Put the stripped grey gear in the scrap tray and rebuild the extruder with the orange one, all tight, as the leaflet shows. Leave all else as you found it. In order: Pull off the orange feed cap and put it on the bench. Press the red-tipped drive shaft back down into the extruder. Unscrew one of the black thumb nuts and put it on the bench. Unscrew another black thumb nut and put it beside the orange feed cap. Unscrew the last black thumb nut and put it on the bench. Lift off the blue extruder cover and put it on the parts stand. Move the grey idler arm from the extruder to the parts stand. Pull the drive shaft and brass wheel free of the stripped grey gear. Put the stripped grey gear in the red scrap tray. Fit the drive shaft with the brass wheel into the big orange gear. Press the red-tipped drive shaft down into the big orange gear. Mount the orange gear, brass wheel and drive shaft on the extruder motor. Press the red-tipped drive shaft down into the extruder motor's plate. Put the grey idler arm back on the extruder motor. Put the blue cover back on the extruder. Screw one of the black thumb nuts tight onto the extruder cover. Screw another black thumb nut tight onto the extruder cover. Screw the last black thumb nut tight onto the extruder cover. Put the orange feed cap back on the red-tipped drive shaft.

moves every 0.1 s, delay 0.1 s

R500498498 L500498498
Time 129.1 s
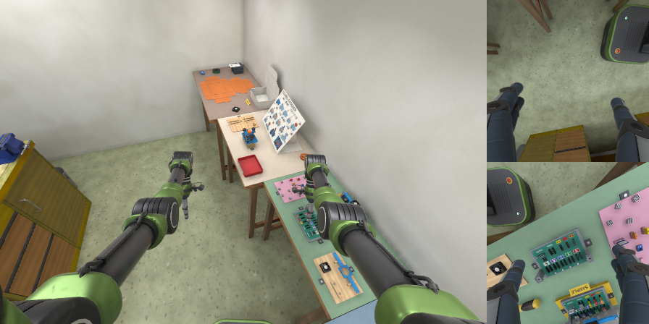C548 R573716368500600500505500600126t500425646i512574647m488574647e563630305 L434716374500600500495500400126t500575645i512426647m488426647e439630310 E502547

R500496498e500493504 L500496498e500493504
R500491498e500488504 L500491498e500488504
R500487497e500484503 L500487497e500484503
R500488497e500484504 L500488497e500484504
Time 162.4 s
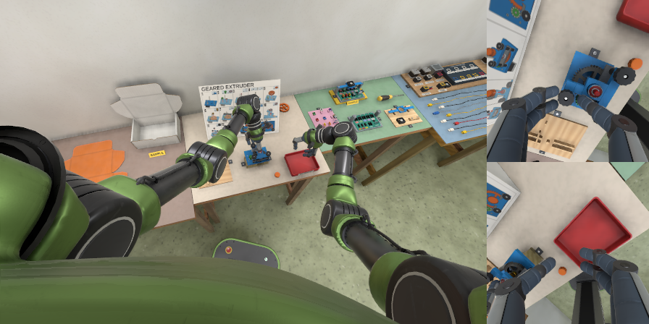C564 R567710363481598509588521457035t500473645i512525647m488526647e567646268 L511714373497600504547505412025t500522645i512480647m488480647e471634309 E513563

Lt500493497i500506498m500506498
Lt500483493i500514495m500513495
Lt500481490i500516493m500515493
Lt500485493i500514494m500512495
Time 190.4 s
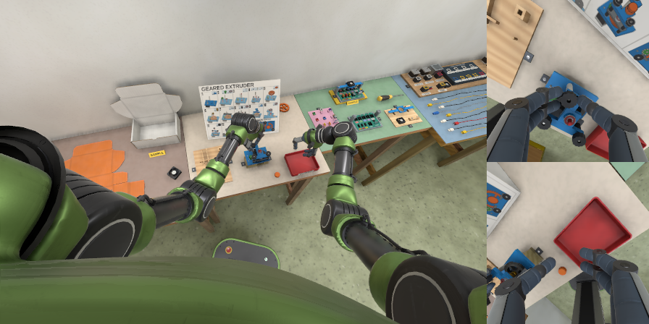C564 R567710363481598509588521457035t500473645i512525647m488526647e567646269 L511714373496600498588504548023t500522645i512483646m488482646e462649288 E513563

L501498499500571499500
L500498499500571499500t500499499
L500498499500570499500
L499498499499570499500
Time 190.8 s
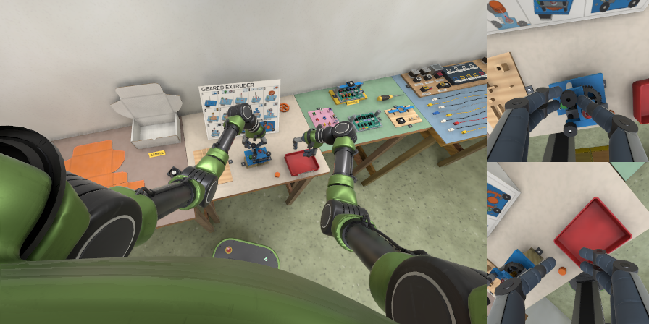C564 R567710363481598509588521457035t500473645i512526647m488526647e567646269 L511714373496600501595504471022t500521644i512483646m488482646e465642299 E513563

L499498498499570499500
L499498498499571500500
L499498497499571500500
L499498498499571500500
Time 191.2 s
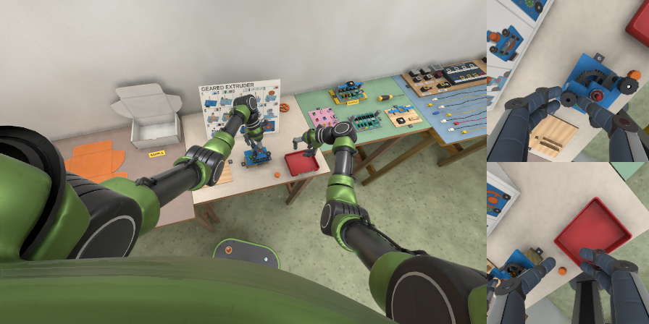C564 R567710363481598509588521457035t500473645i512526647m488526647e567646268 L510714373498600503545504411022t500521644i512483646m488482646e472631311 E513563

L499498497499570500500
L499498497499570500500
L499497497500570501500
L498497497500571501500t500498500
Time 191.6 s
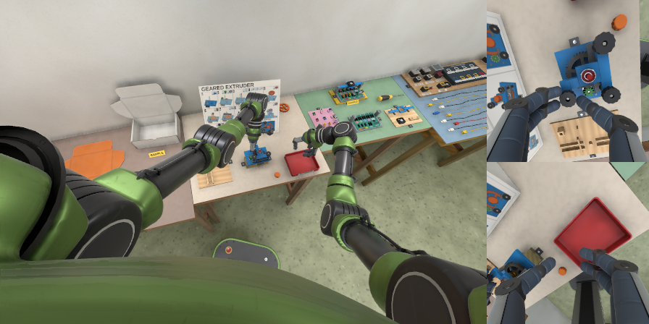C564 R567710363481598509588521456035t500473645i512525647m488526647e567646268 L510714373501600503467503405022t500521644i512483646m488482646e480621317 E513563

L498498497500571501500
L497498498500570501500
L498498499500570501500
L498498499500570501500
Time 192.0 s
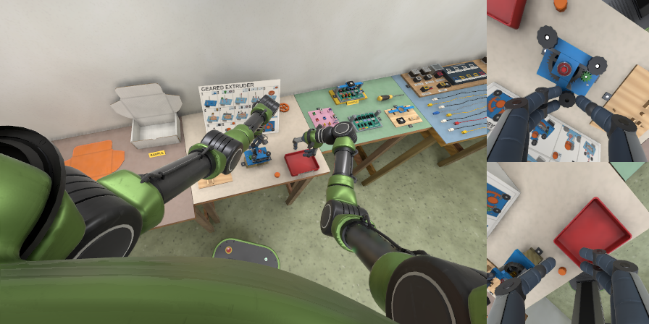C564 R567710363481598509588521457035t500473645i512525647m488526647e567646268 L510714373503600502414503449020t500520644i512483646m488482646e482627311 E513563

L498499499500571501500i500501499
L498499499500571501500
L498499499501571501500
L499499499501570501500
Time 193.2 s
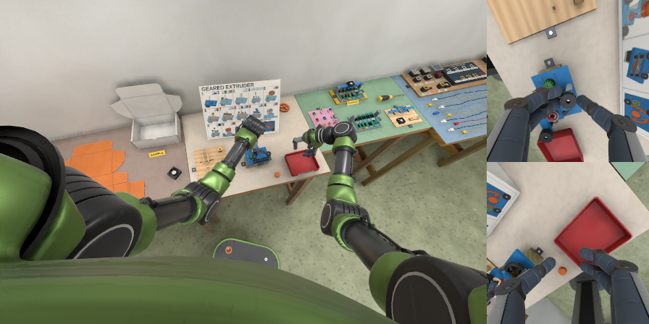C564 R567710363481598509588521457035t500473645i512525647m488526647e567646269 L511714374499600498529503596020t500520645i512483646m488483646e464650283 E513563

L499499499500505500500t500473486i500521491m500522491
hold
Lt500476488
Li500519492
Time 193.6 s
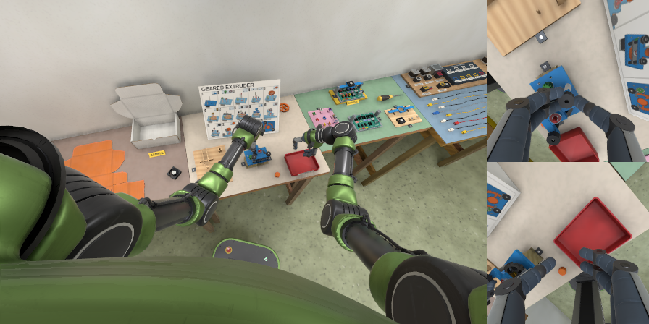C564 R567710363481598509588521457035t500473645i512525647m488526647e567646269 L511714374499600498536502593014t500516643i512486645m488485645e463650283 E513563

Lt500477489i500518492m500520491
L499499499500492500500
L499499499500472500500t500478490i500518493m500519492
L499499499500452500500i500517493
L498499499500438500500
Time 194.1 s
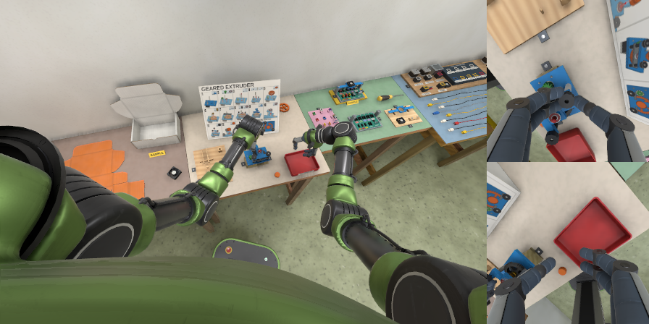C564 R567710363481598509588521457035t500473645i512525647m488526647e567646269 L511714374499600497521503598014t500516643i512486645m488485645e465650283 E513563

L498499499501432500500t500479490
L498499499501430500500
L498499499501429501500
L498499499501429501500t500480491i500515494m500518493
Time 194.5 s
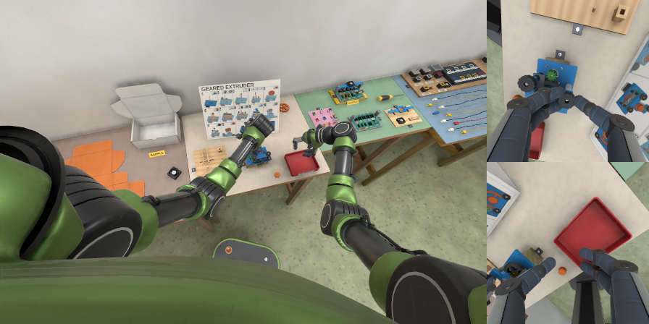C564 R567710363481598509588521457035t500473645i512525647m488526647e567646269 L510714373502600497457504590014t500517643i512486645m488485645e469647287 E513563

L498499499501429501500
L499499498501430501500
L499498498500430501500
L499498498500430500500
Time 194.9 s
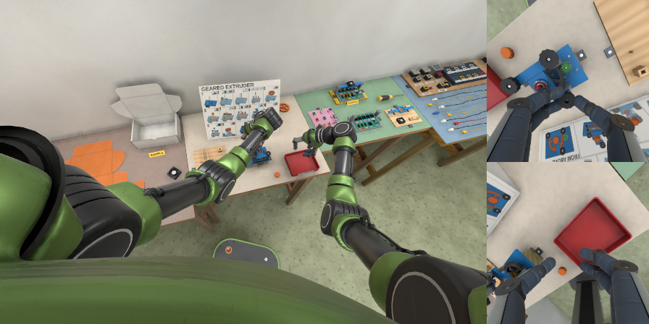C564 R567710363481598509588521457035t500473645i512525647m488526647e567646268 L510714373503600500402503521014t500517643i512486645m488485645e479636301 E513563

L499498498500429500500
L499498498500429500500t500481492m500517493
L499498497499429500500
L499498498499430500500
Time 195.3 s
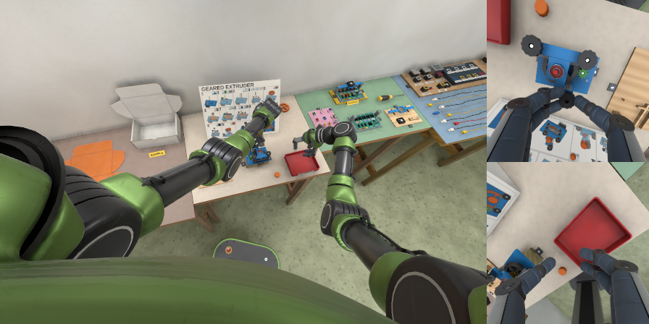C564 R567710363481598509588521457035t500473645i512525647m488526647e567646268 L511714373503600502412504453014t500517643i512486645m488485645e482628310 E513563

L499498498499430500500
L499498498499430500500
L499498497500429500500
L499498497500429499500
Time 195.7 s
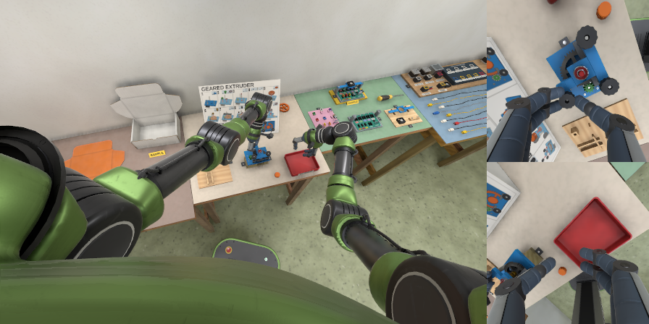C564 R567710363481598509588521457035t500473645i512526647m488526647e567646268 L511714373500600503482503402014t500517643i512487645m488486645e477624316 E513563

L499498498500429499500t500482492i500514494m500516493
L499499498500430499500
L500499498500430499500
L500499498500429499500
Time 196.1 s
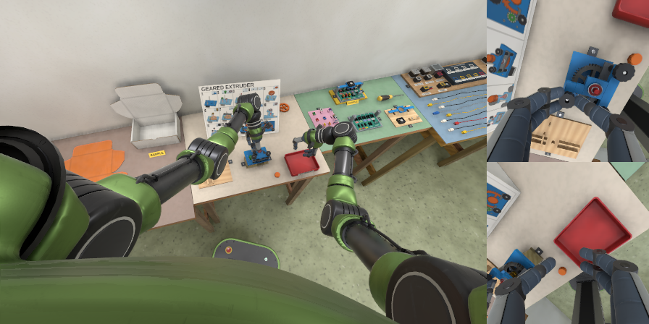C564 R567710363481598509588521457035t500473645i512525647m488526647e567646268 L511714373498600503550504413014t500517643i512486645m488485645e471633310 E513563

L500499498500429499500
L499499499500429499500
L499499499501429499500
L499499499501429499500
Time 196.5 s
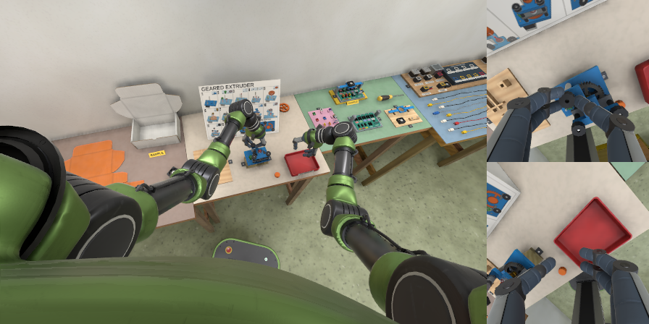C564 R567710363481598509588521457035t500473645i512526647m488526647e567646268 L511714373496600500599504485014t500517643i512486645m488486645e463645294 E513563

L499499499502430499500
L499499499502431500500
L499499500502437500500
L499498500502455500500
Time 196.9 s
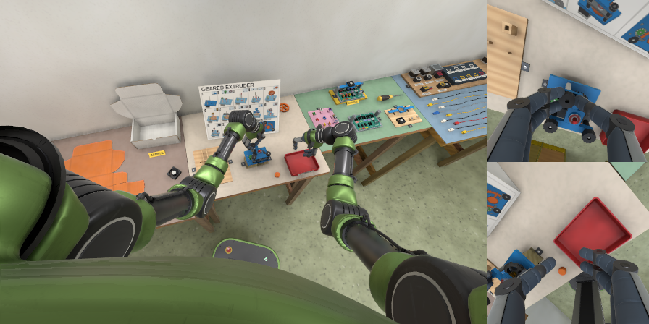C564 R567710363481598509588521457035t500473645i512525647m488526647e567646268 L511714373497600497585504552014t500517643i512487645m488486645e462649286 E513563

L499497500502475500500
hold
L499497500
L499497500501499500500t500481492m500517492
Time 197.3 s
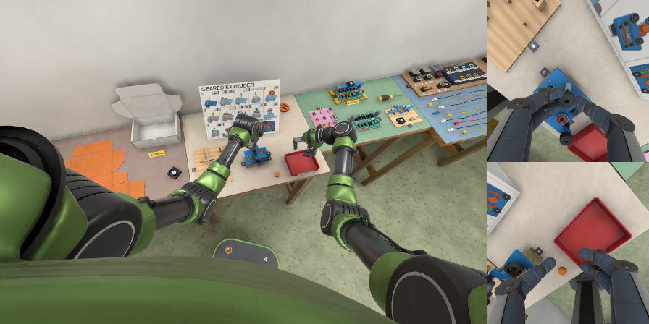C564 R567710363481598509588521457035t500473645i512526647m488526647e567646269 L511713373499600497558503581014t500517643i512487645m488486645e462650283 E513563

hold
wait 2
L500498500
L500499500t500486495i500511496m500513495
Lt500495499i500504499m500504499
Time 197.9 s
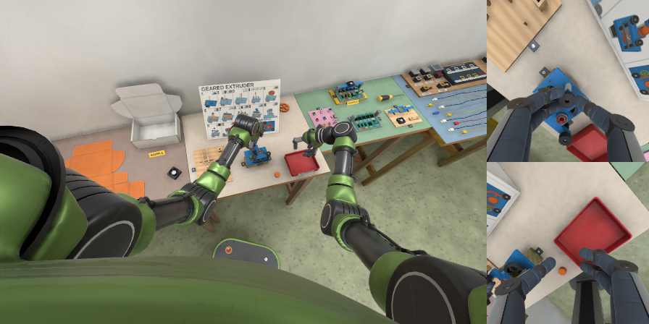C564 R567710363481598509588521457035t500473645i512525647m488526647e567646269 L511713373499600498557502582014t500517643i512487645m488486645e462651283 E513563

L499499499t500501500i500499500m500499500
Lt500502500i500498500m500498500
Li500498499m500498499
hold
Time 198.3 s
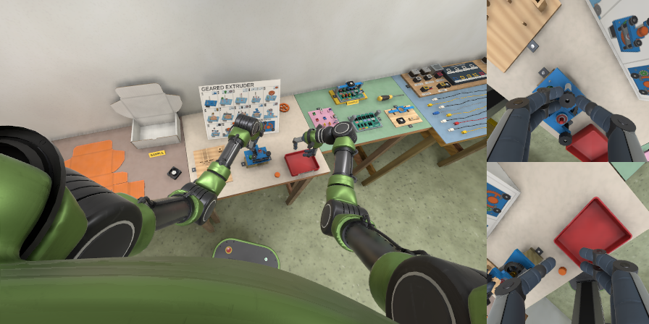C564 R567710363481598509588521457035t500473645i512525647m488526647e567646269 L511713374499600498557502582019t500520644i512484645m488483646e462650283 E513563

Li500499500m500499500
Lt500500499
L500500499500504500500
L500500498500521500500
L500500498500542501500
L499499498500558500500
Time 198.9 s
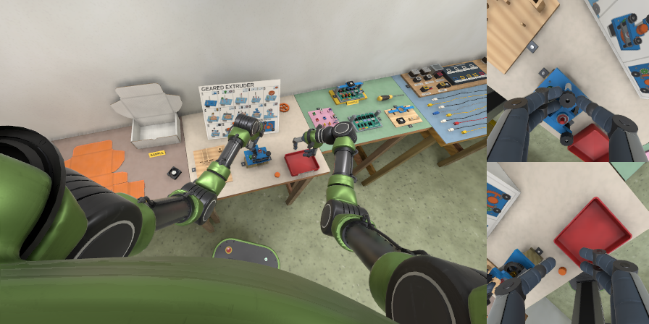C564 R567710363481598509588521457035t500473645i512526647m488526647e567646269 L511714374498600498566503575021t500521643i512483645m488482646e462650284 E513563

L500499499500566500500
L500498499500570499500
L500498499500571499500t500499500
L500498499500571499500
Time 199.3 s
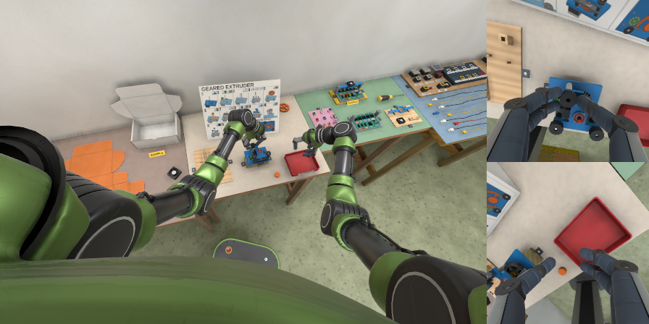C564 R567710363481598509588521457035t500473645i512525647m488526647e567646269 L511714373496600500599504510021t500521643i512483645m488482646e463646293 E513563

L500498499500571499500
L500499498499570499500t500499500
L500498498499570500500
L499498498499570500500
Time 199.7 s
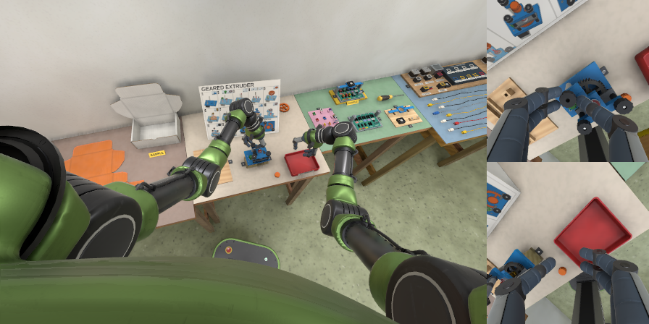C564 R567710363481598509588521457035t500473645i512525647m488526647e567646268 L511714373497600503582504443021t500520644i512483645m488482646e466640302 E513563

L499498498499571500500
L499498497499571500500
L499498497499570500500
L499498497500570500500
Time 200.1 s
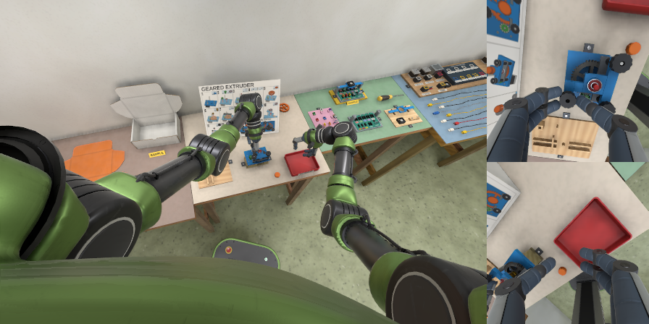C564 R567710363481598509588521457035t500473645i512525647m488526647e567646268 L510714373500600504516504401021t500520644i512483645m488482646e474628314 E513563

L498497497500570501500
L498497497500571501500
L498498498500571501500
L498498498500570501500
